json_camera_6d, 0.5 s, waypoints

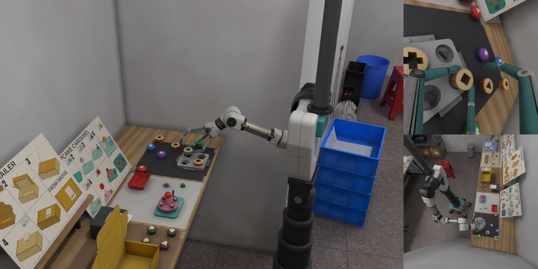R -77 69 2256, -78 55 30, -30 -75 59, 53, tips 0 -31 200, 34 19 199, -24 15 200. Base. Camera 2015, 0 -87 -49
{"arm": {"position": [-0.077, 0.069, 2.256], "rotation": [-0.552, -0.364, -0.750, -0.303, -0.750, 0.587], "gripper": 0.053, "thumb": [0.000, -0.031, 0.200], "index": [0.034, 0.019, 0.199], "middle": [-0.024, 0.015, 0.200]}, "base": [0.000, 0.000, 0.000]}

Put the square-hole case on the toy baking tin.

{"arm": {"position": [-0.077, 0.080, 2.262], "rotation": [-0.560, -0.363, -0.745, -0.301, -0.748, 0.591], "gripper": 0.038, "thumb": [0.000, -0.022, 0.198], "index": [0.034, 0.020, 0.199], "middle": [-0.014, 0.002, 0.197]}, "base": [0.000, 0.000, 0.000]}
